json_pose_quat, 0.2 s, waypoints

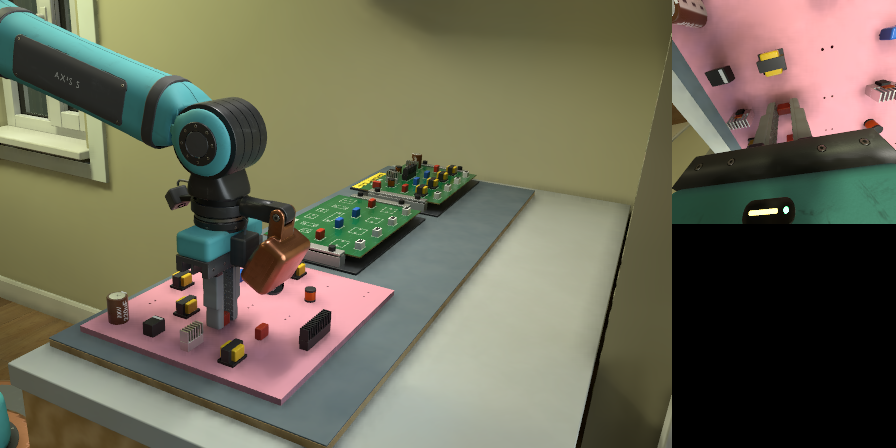R 633 -50 36, 0 0 -100, 14 99 0, 17. Camera 975 -674 409, -29 90 -33, 95 32 5
{"arm": {"position": [0.633, -0.050, 0.036], "rotation": [0.001, -0.072, -0.997, 0.001], "gripper": 0.017}}

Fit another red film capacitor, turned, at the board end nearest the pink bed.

{"arm": {"position": [0.633, -0.050, 0.044], "gripper": 0.000}}
